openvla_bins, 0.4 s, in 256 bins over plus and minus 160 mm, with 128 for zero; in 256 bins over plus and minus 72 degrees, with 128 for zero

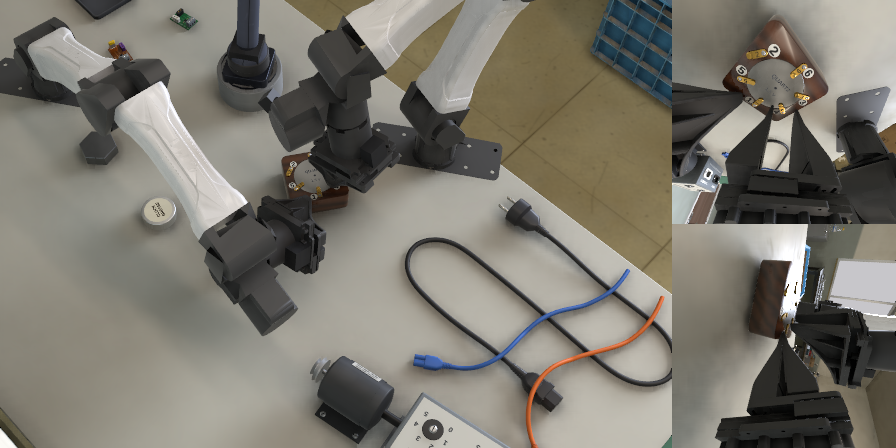R -46 -33 1333, 66 -39 64, 8 -81 -57, 0. L 1 -70 1349, 14 62 77, 66 -64 40, 27. Camera 1171, 2 -51 -86

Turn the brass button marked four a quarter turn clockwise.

128 128 128 128 128 128 0 128 128 128 128 128 128 11
